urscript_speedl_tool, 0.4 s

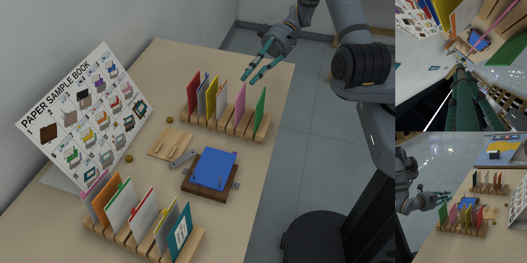R 154 609 830, -63 32 -71, 26 95 19, 23. Base. Camera 832, 0 72 70, 100 0 0

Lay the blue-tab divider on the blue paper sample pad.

speedl(in_tool([0.250, 0.014, -0.085, -0.36, -0.39, -0.83]), a=5)
rq_move(209)
set_base([0.000, 0.000, 0.000])
